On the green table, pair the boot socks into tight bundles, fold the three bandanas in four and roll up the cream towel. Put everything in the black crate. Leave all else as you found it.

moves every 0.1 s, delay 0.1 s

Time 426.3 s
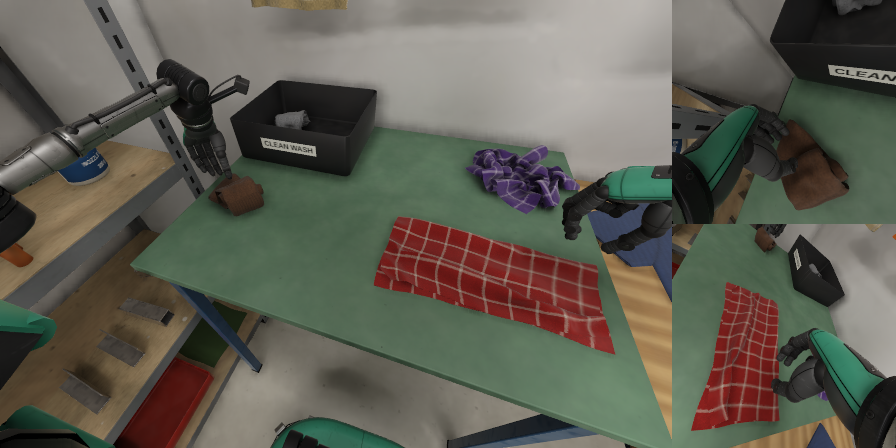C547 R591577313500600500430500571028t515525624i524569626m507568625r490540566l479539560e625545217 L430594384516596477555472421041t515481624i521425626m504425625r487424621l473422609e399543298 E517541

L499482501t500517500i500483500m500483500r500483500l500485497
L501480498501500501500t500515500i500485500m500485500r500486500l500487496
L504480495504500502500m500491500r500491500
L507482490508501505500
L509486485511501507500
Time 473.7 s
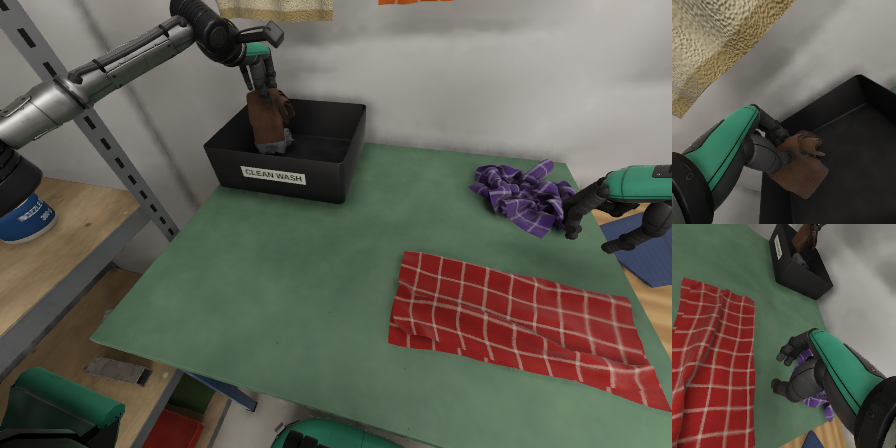C547 R591577313500600500430500571028t515525624i524569626m507568625r490540566l479539560e625544217 L459560409505597525483526405009t514467625i521444627m504443625r487450623l472450609e405534303 E517541

L479519519496501501500
L483518520496502501500
L486515518497502500500
L491511515498501500500
L493507511499501501500
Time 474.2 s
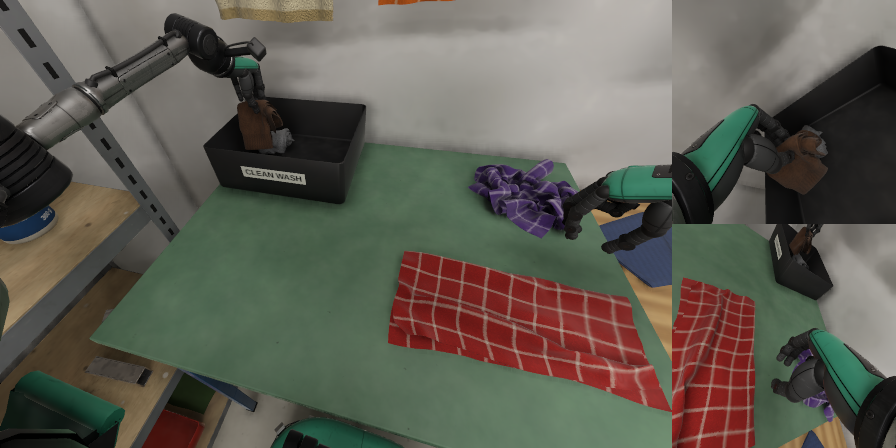C547 R591577313500600500430500571028t515525624i524569626m507568625r490540566l479539560e625544217 L449570417504598518481519404009t514467625i521444627m504443625r487450623l472450609e410536307 E517541

L497503505
L499500501500500500500
hold
hold
hold
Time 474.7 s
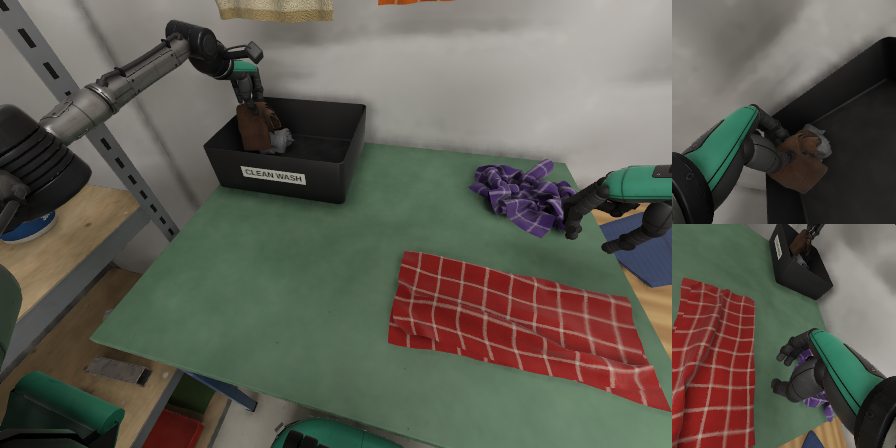C547 R591577313500600500430500571028t515525624i524569626m507568625r490540566l479539560e625544217 L448572420504599517480517404009t514467625i521444627m504443625r487450623l472450609e414536309 E517541

hold
hold
hold
hold
hold
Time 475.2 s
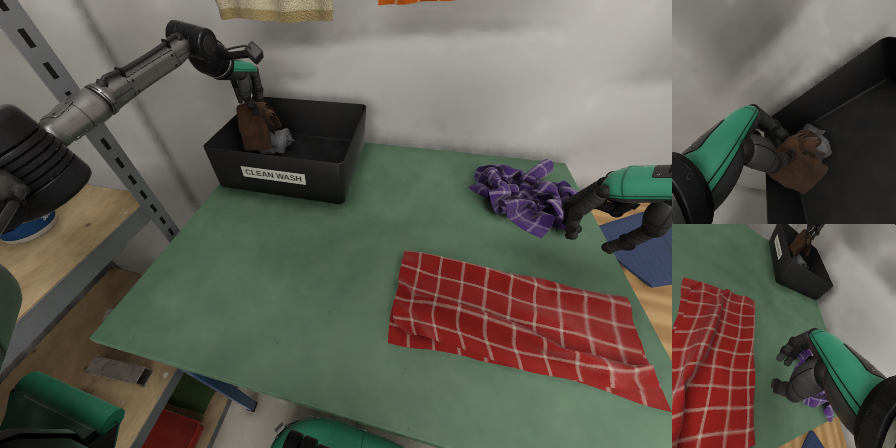C547 R591577313500600500430500571028t515525624i524569626m507568625r490540566l479539560e625544217 L448572420504598517480517404009t514467625i521444627m504443625r487450623l472450609e414536309 E517541

hold
L499501500
L499504500
L500506500
L500506500
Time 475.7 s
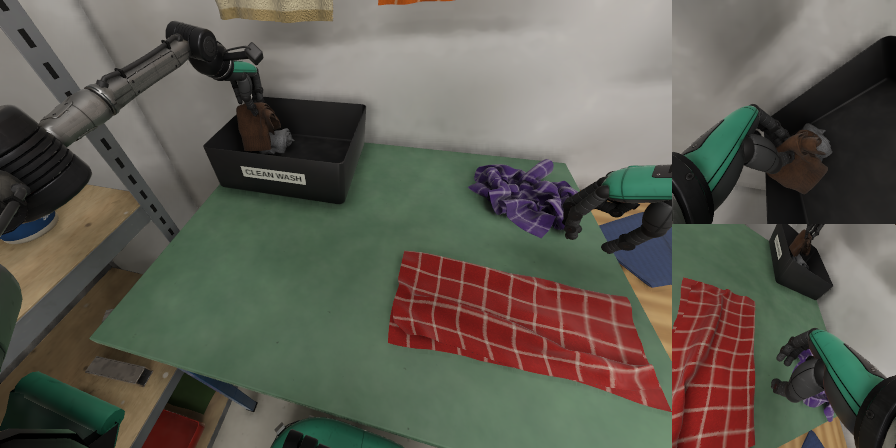C547 R591577313500600500430500571028t515525624i524569626m507568625r490540566l479539560e625544217 L447573420504598517480517404009t514467625i521444627m504443625r487450623l472450609e413537309 E517541

L500506500
L500506499
L500506499e498497499
L499505499e499498501
L499505500
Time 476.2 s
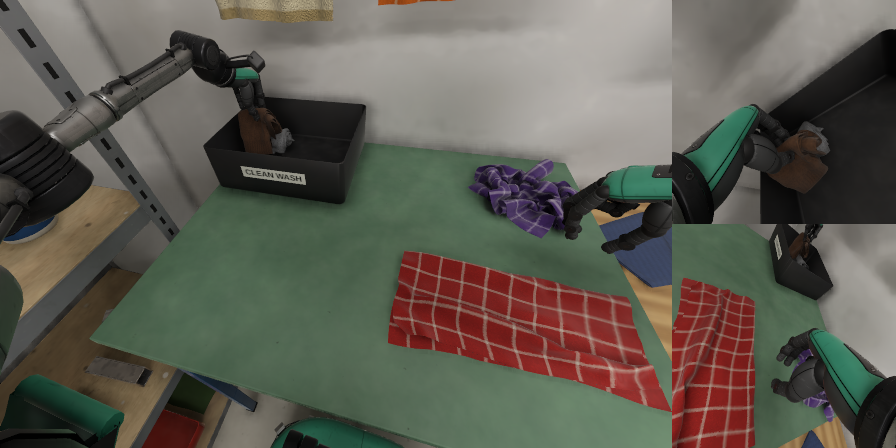C547 R591577313500600500430500571028t515525624i524569626m507568625r490540566l479539560e625544217 L447576420504599517480517404009t514467625i521444627m504443625r487450623l472450609e413537308 E517541

L500506499
L500506499
L499505498
L500505498
L500505498499500501500
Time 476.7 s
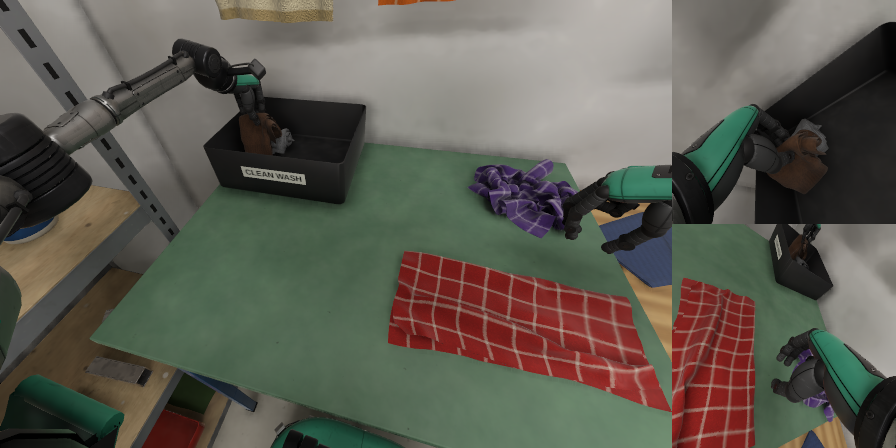C547 R591577313500600500430500571028t515525624i524569626m507568625r490540566l479539560e625544217 L447579420504598517480517404009t514467625i521444627m504443625r487450623l472450609e413538308 E517541

L500505498
L500505497
L499505497
L499505497
L498504497499500500500
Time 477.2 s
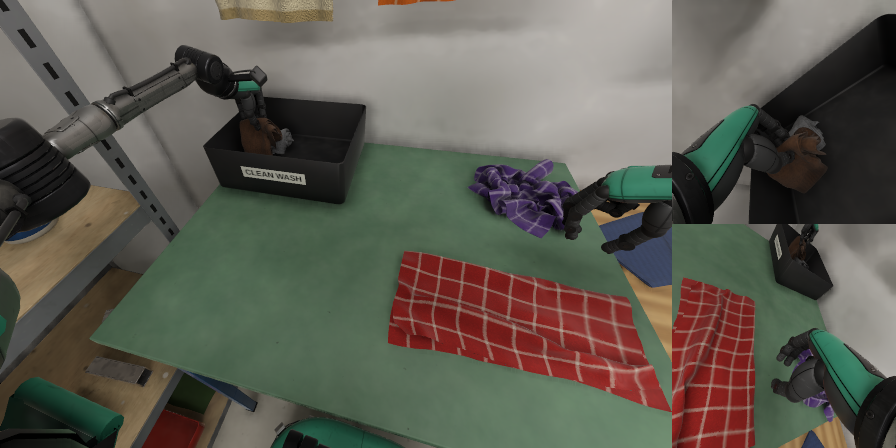C547 R591577313500600500430500571028t515525624i524569626m507568625r490540566l479539560e624544217 L447582419503599516480516403009t514467625i521444627m504443625r487450623l472450609e412539308 E517541

L499504496
L499504496499500500500
L499504496499500500500
L499504496
L499504496498500500500
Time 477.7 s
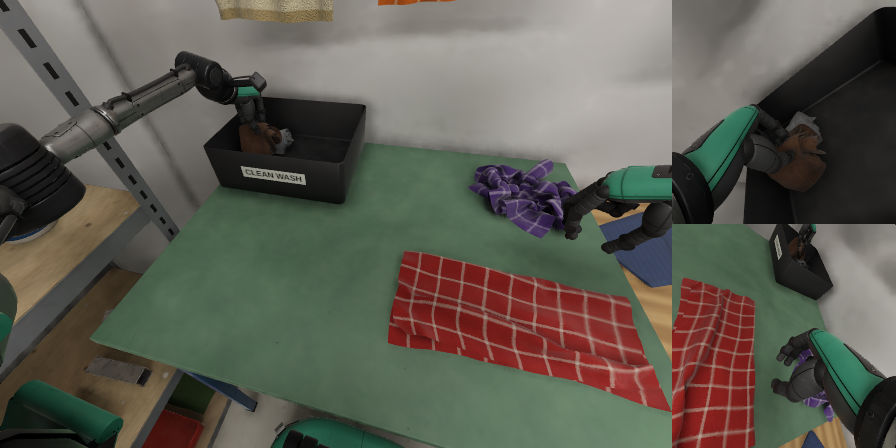C547 R591577313500600500430500571028t515525624i524569626m507568625r490540566l479539560e625544217 L446584417503599515480515403009t514467625i521444627m504443625r487450623l472450609e410540307 E517541

L499504496
L499504496
L499504495499500501500
L499504495
L499504496499500500500
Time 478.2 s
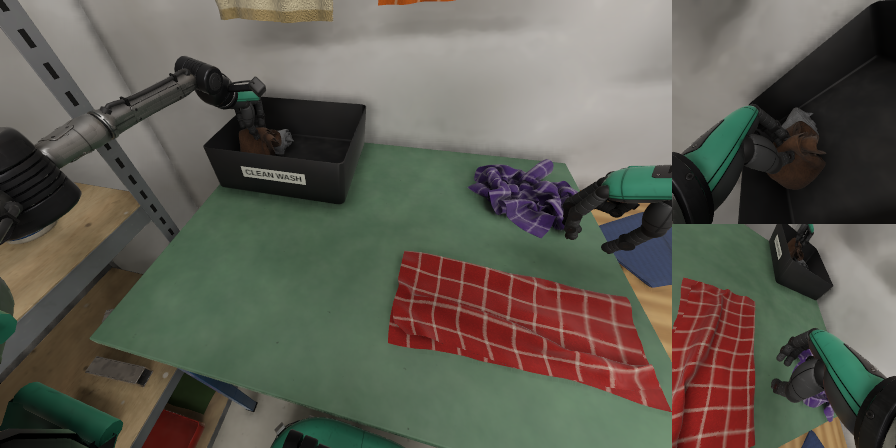C547 R591577313500600500430500571028t515525624i524569626m507568625r490540566l479539560e625544217 L446586415502599513480513403009t514467625i521444627m504443625r487450623l472450609e409540306 E517541

L499505496498500500500
L499504496
L499504496
L499503496499500500500
L499503496
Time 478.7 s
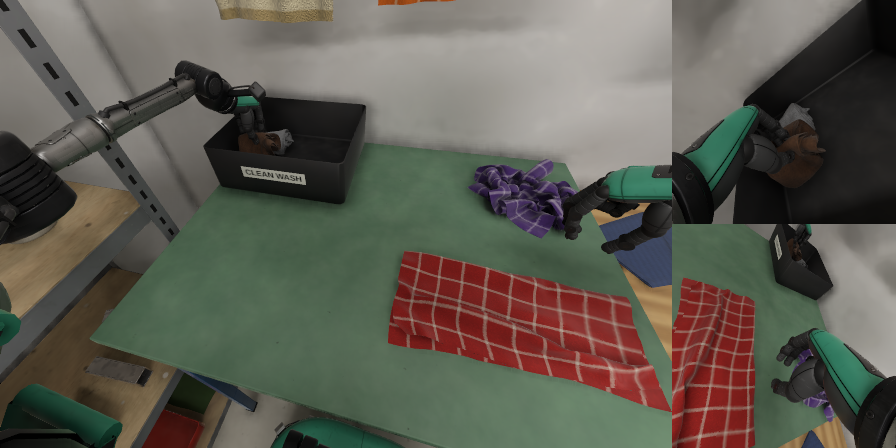C547 R591577313500600500430500571028t515525624i524569626m507568625r490540566l479539560e625544217 L445589413502599511480511403009t514467625i521444627m504443625r487450623l472450609e408541305 E517541

L499504496498500501500
L498504495
L499504495498500500500
L499504496
L499504496498500500500
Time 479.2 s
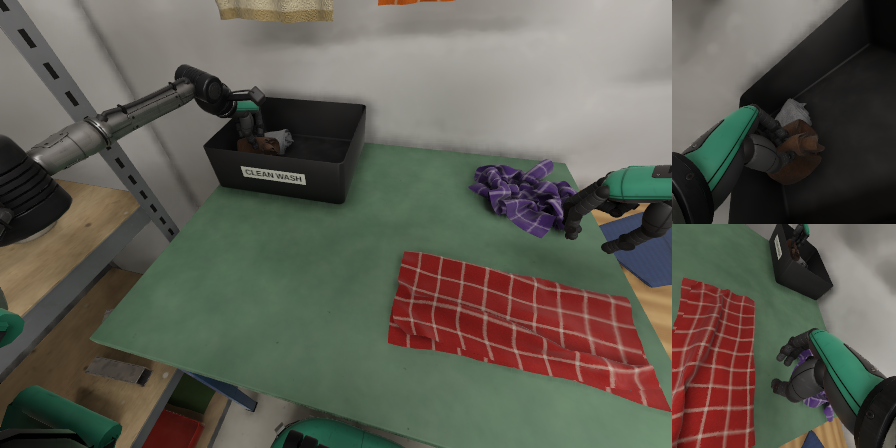C547 R591577313500600500430500571028t515525624i524569626m507568625r490540566l479539560e625544217 L445591410501600508480508402009t514467625i521444627m504443625r487450623l472450609e407541304 E517541

L499503496
L499503496498500501500
L499504496
L499504496498500500500
L499504495498500500500
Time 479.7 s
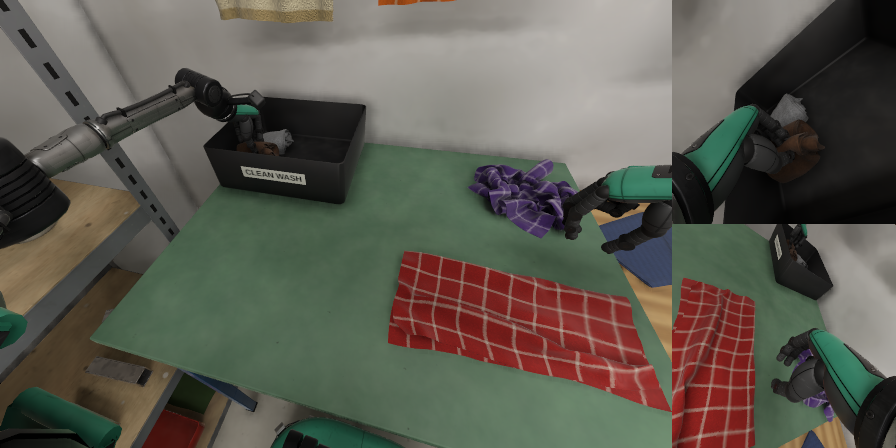C547 R591577313500600500430500571028t515525624i524569626m507568625r490540566l479539560e625544217 L444593408501600505480505402009t514467625i521444627m504443625r487450623l472450609e406542304 E517541

L499503496498500500500
L499504496498500501500
L499504496498500501500
L499504496498500500500
L499504496497500500500
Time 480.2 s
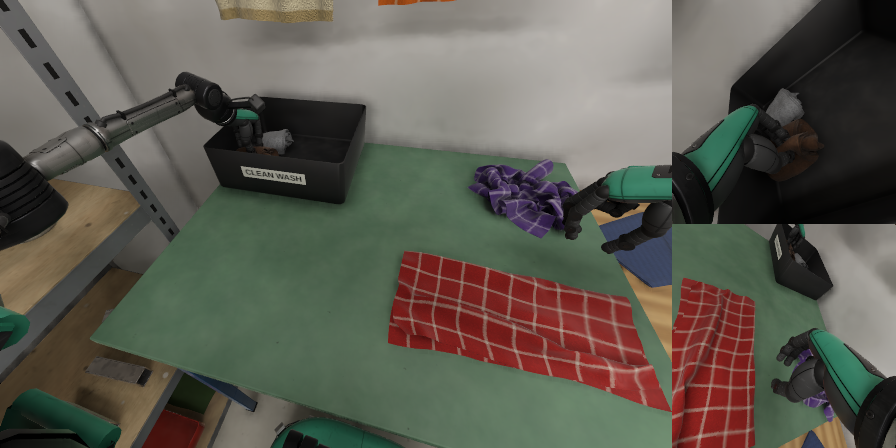C547 R591577313500600500430500571028t515525624i524569626m507568625r490540566l479539560e625544217 L444595406500600502479502402008t514467625i521444627m504443625r487450623l472450609e406542303 E517541

L498504496497500501500
L499504495497500501500
L499504496497500501500
L499504496497500500500
L499504496497500500500
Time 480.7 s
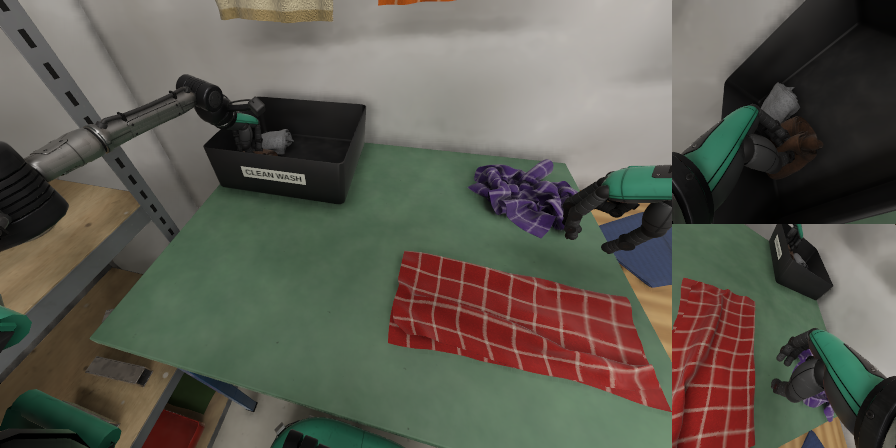C547 R591577313500600500430500571028t515525624i524569626m507568625r490540566l479539560e625544217 L443597404499600497480497402008t514467625i521444627m504443625r487450623l472450609e406542303 E517541

L499504496497500501500
L500503496
hold
L500501499499500500500
hold
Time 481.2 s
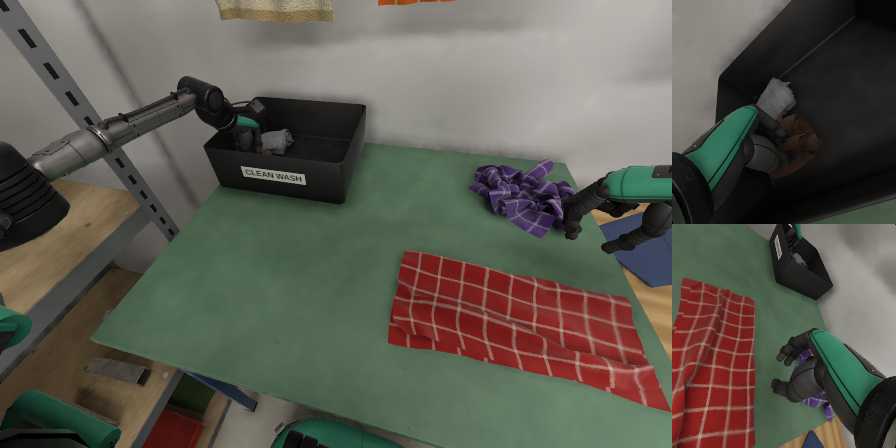C547 R591577313500600500430500571028t515525624i524569626m507568625r490540566l479539560e625544217 L443599402498600494480494402008t514467625i521444627m504443625r487450623l472450609e406542303 E517541

L500500500
hold
hold
L500499500t502486496i499509497m500502499r500498499l500497501
Lt501498498i500496499m500492500r500492500l498487502
L500498500t501512500i500483500m500482501r499476500l498479501
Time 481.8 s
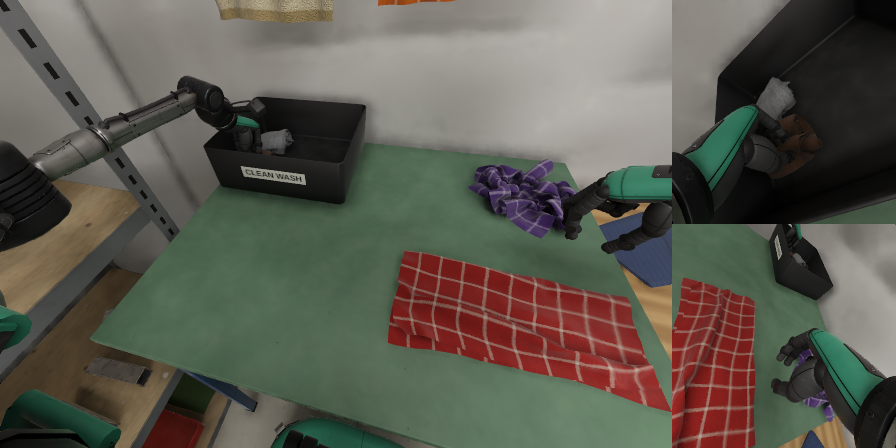C547 R591577313500600500430500571028t515525624i524569626m507568625r490540566l479539560e625545217 L443599402498600493480493402009t514467625i521444627m504443625r487449622l472448610e406542304 E517541

L500498500t501518500i500479499m500485500r500474499l500478500
L500497501t500519500i500480498m500484500r501481499
L500497501t500509500i500490499m500492500l501490499
Li500497500m500496500l501494499
L500498500t500499500r500499500l501496499
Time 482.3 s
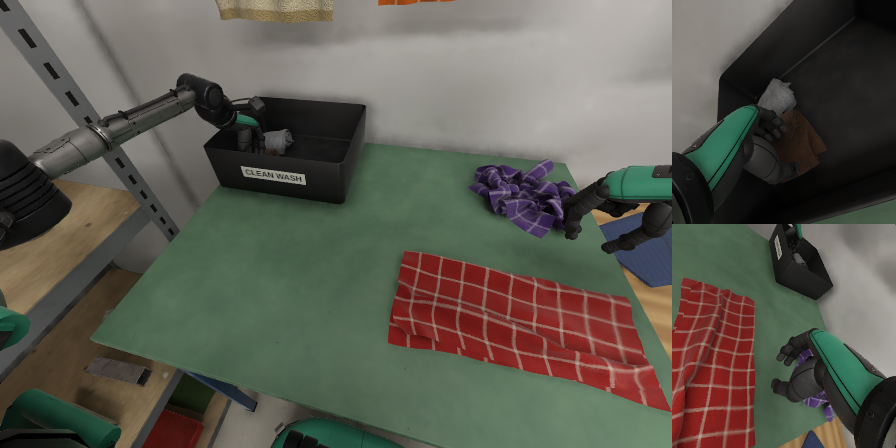C547 R591577313500600500430500571028t515525624i524569626m507568625r490540566l479539560e625544217 L443598403498600493480493402050t515486624i521420625m504421625r488422622l471422610e406542304 E517541

L500497500i500501500
L500497500i500501500
L500497500
L500498500
L500497501
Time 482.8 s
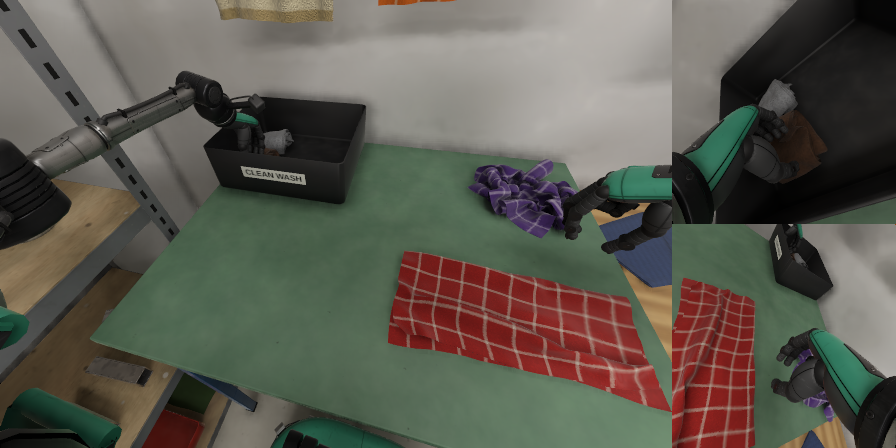C547 R591577313500600500430500571028t515525624i524569626m507568625r490540566l479539560e625544217 L443597403498600493480493402048t515485624i521422625m504422625r488421622l472419609e406542304 E517541

hold
L500497500
hold
L500498500
hold
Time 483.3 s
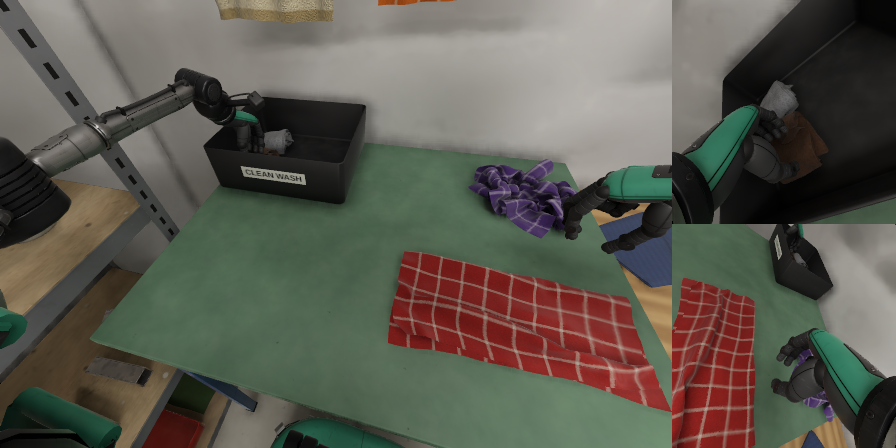C547 R591577313500600500430500571028t515525624i524569626m507568625r490540566l479539560e625544217 L443596403498600493480493402048t515485624i521422625m504422625r488421622l472419609e407542304 E517541

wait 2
L500496500
L499491499
L500484499
L500481499e498491500
L501478499e498489500
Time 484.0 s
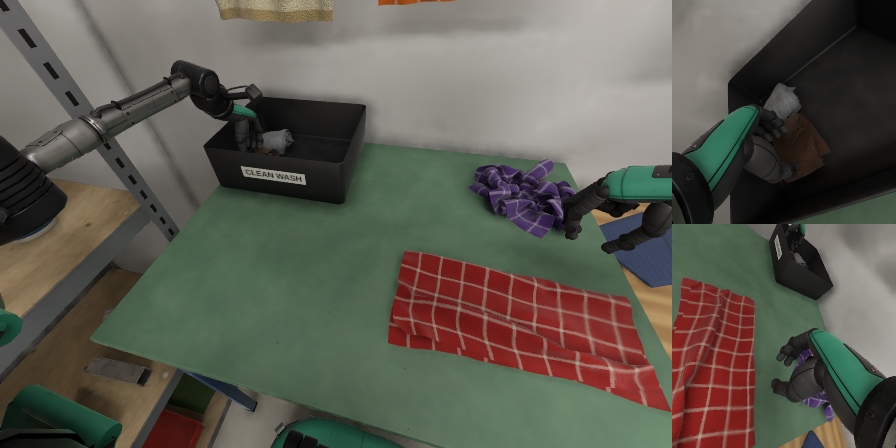C547 R591577313500600500430500571028t515525624i524569626m507568625r490540566l479539560e625544217 L443591403498600493480493402048t515485624i521422625m504422625r488421622l472419609e406541304 E517541

L501476499
L503476498501500500500
L506476498
L509478496501501500500
L511479496501501499500
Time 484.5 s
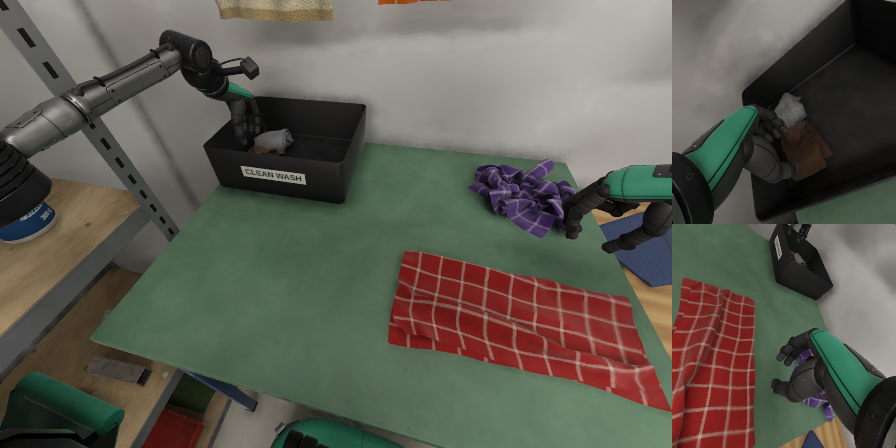C547 R591577313500600500430500571028t515525624i524569626m507568625r490540566l479539560e625544217 L445580402498600494480494402048t515485624i521422625m504422625r488421622l472419609e405536304 E517541

L511482495502500499500
L511485496
L509489496501500500500
L507492497
L503496498
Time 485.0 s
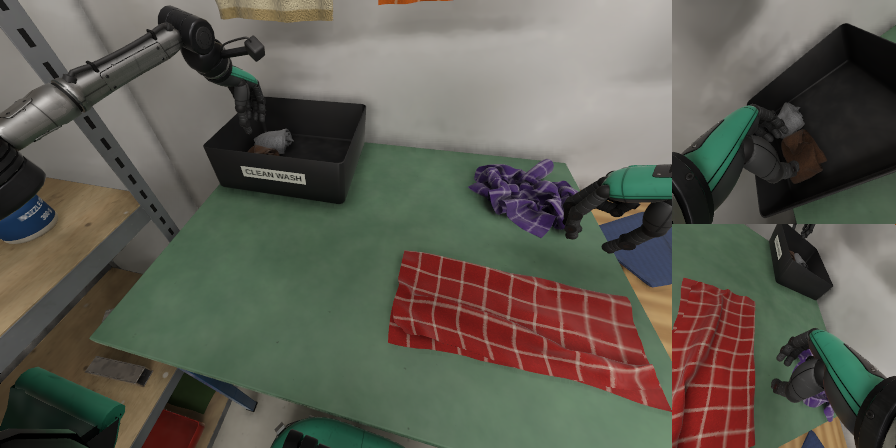C547 R591577313500600500430500571028t515525624i524569626m507568625r490540566l479539560e625544217 L450572400499600497479496402048t515485624i521422625m504422625r488421622l472419609e405534304 E517541

hold
hold
L504500496t500497500i500503500m500503500r500503500l500503500
L509500491499501500500t500496500i500502500m500501500
L514499486497501501500t500491499i500504499m500502500
L518499482496501501500t500498500i500502500
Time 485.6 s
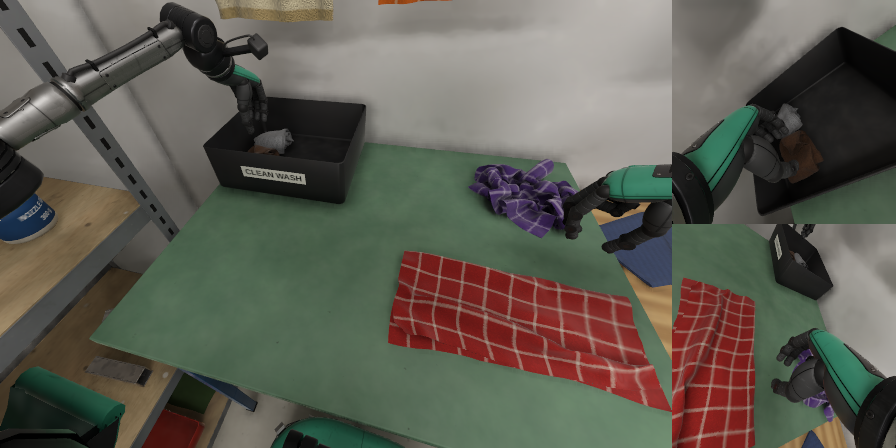C547 R591577313500600500430500571028t515525624i524569626m507568625r490540566l479539560e625544217 L452571398499600496479496402044t515483624i521424626m504423625r488423622l472422609e405534303 E517541

L522499479496501501500t500501500i500501500
L523500477495502501500i500499500m500501500
L523500476494502501500i500499500
L523500476494501501500e503496502
L522504477494500501500e504496503
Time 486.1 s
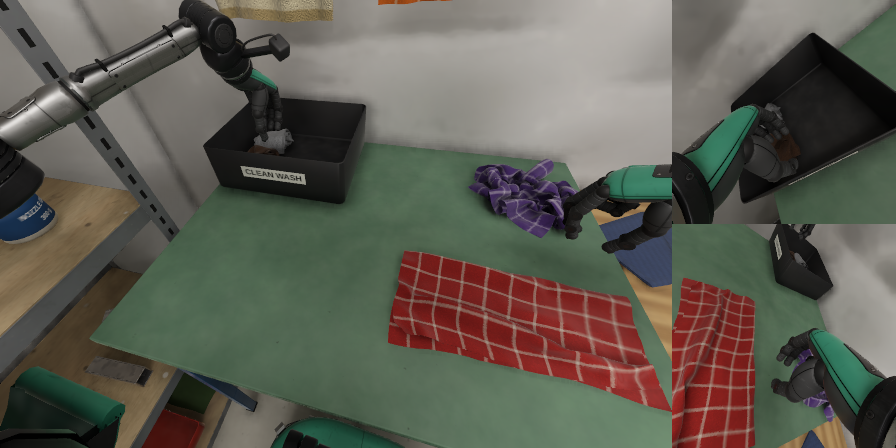C547 R591577313500600500430500571028t515525624i524569626m507568625r490540566l479539560e625544217 L462571388497599489476488404041t515481624i521425625m504425625r488424622l472422609e405534304 E517541

L520508479493500501500
L516517483494501501500
L512524488496501501500
L506528493498500501500
L501526496
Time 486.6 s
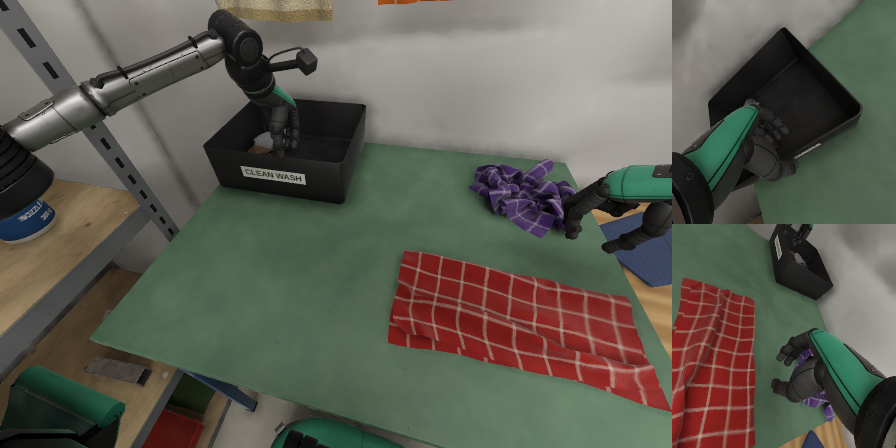C547 R591577313500600500430500571028t515525624i524569626m507568625r490540566l479539560e624544217 L471578378495598479476479405042t515481624i521425625m504425625r488424622l472422609e407534305 E517541

L499520498
L499514499
L500507500
hold
hold
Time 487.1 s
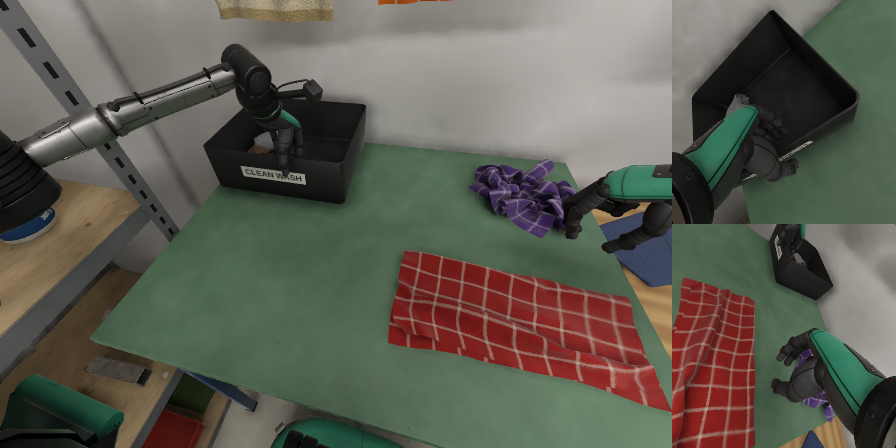C547 R591577313500600500430500571028t515525624i524569626m507568625r490540566l479539560e625544217 L472587377495598479476478405042t515481624i521425625m504425625r488424622l472422609e407538305 E517541

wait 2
Lt500498500i500502500m500502500r500503500l500503500
Lt500495500i500505500m500505500r500505500l500505500
Lr500505500l500505500
Lt500496500i500505500m500505500r500505500l500505500
Lt500496500i500505500m500505500r500505500l500505500
Li500505500m500505500r500505500l500505500
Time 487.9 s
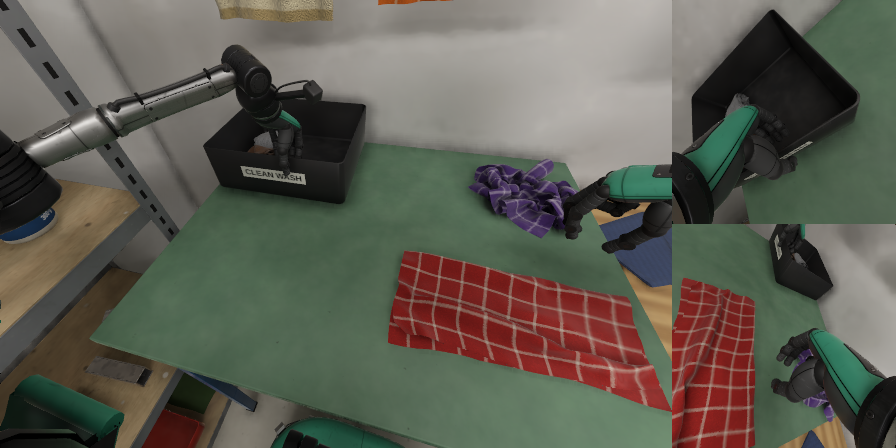C547 R591577313500600500430500571028t515525624i524569626m507568625r490540566l479539560e625544217 L472587377495598479476478405032t515477624i521430625m504430625r488430622l472428609e407538305 E517541

Lt500496500i500505500m500505500r500505500l501505500
Lt500496500i500505500m500505500r500505500l501505500
Lt500496500i500505500m500505500r500505500l500505500
Lt500496500i500505500m500505500r500505500l500505500
Lt500496500i500505500m500505500r500505500l500505500
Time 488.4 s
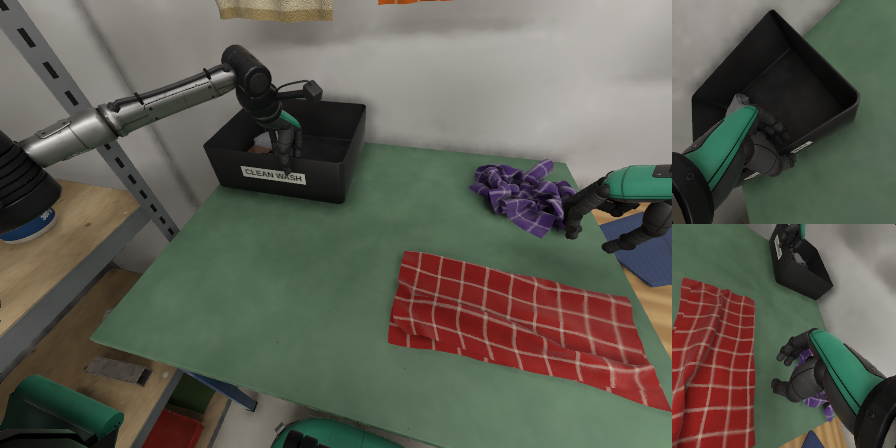C547 R591577313500600500430500571028t515525624i524569626m507568625r490540566l479539560e625544217 L472587377495598479476478405018t515471624i521438625m504438625r488438622l473436609e407538305 E517541

Lt500496500i500505500m500505500r500505500l500505500
Lt500495500i500505500m500505500r500505500l500505500
Lt499500500i500505500m500505500r500505500l500505500
Lt500501500i500506500m500505500r500505500l500505500
Lt500495498i500502499m500500499r500505500l500504500
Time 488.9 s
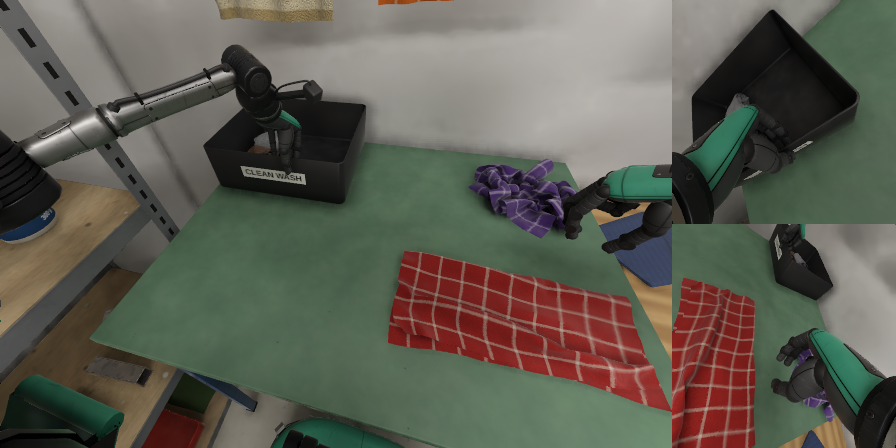C547 R591577313500600500430500571028t515525624i524569626m507568625r490540566l479539560e625544217 L472587377495598479476478405007t515468625i521445626m504446625r488446622l472444609e406538305 E517541

Lt501484495i500505497m500501498
Lt502473490i499510494m500504497r500503500l500503500
Lt503469487i499514494m500507497r501505498
Lt503472488i499514494r501507497
hold
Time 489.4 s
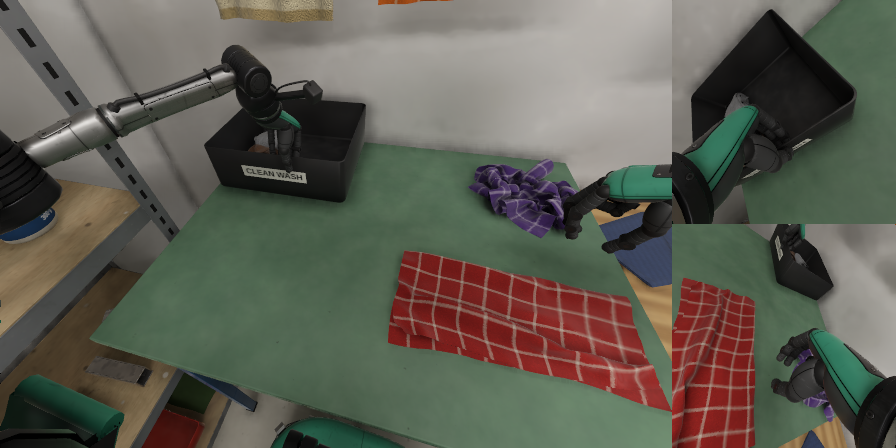C547 R591577313500600500430500571028t515525624i524569626m507568625r490540566l479539560e625544217 L472587377495598479476478405000t515462623i522449624m504448624r487449623l472449609e406538305 E517541

hold
Lt503472487
Li494513493r501507497
hold
hold
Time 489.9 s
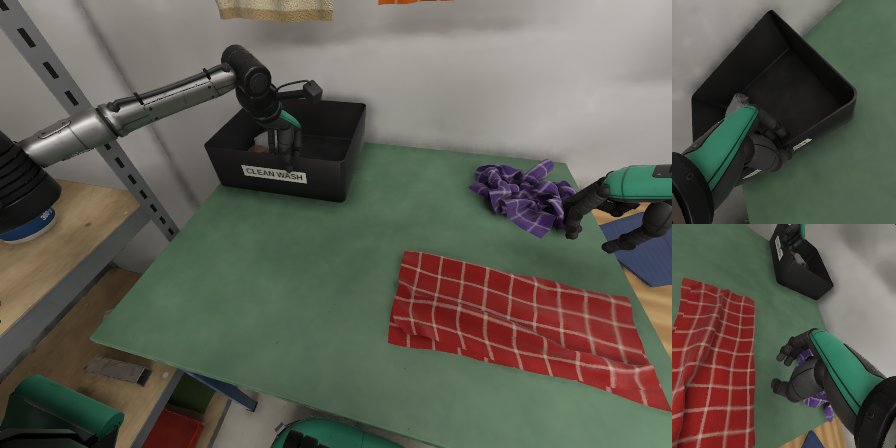C547 R591577313500600500430500571028t515525624i524569626m507568625r490540566l479539560e625544217 L472587377495598479476478405000t515462624i519450624m504449624r487450622l472450609e406538305 E517541

hold
Lr502506497
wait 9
Lt503472487r502507496
hold
hold
B498498500
B491493500
B482487500
B472480500
